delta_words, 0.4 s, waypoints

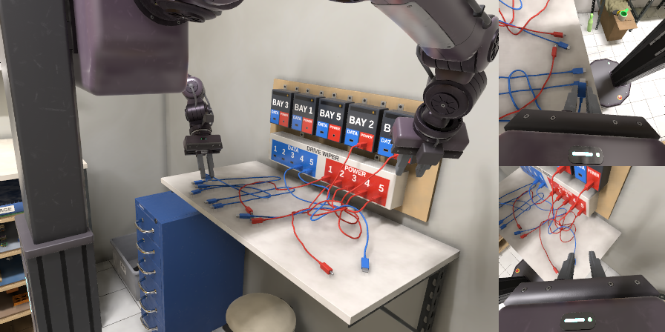R 319 212 664, 9 79 61, 99 0 -15, 27. L -109 376 1036, 22 78 -59, -93 -1 -36, 15. Base. Camera 453, 2 31 95, 100 -5 0

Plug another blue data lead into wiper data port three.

R right 0 L right 46 up 6 away 19 ccw 27 close 15 B500500500
